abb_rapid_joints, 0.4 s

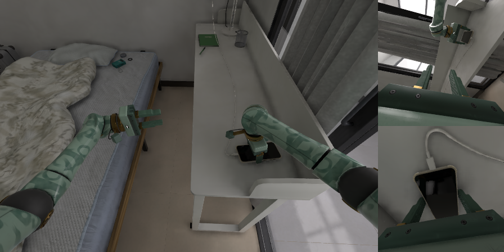R joints 53 25 -61 73 74 -113 157, 531 -246 768, 5 -28 -96, 98 18 0, 80. L joints 36 23 -22 62 146 -83 18, 562 129 915, 22 -97 1, 1 -1 -100, 42. Torso joints 327. Camera 147 3 1360, 65 3 -76, 4 -100 0
T_ROB_R: MoveAbsJ [53.3,25.4,-60.9,73.5,74.0,-113.4,156.9], vmax, fine, tool0;
T_ROB_R: g_MoveTo 80.0;
T_ROB_L: MoveAbsJ [36.4,22.9,-22.1,62.3,146.2,-82.8,17.9], vmax, fine, tool0;
T_ROB_L: g_MoveTo 42.2;
Set_torso [327.4];

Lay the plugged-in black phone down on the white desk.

T_ROB_R: MoveAbsJ [53.1,25.6,-60.8,73.6,73.9,-112.9,156.7], vmax, fine, tool0;
T_ROB_R: g_MoveTo 102.0;
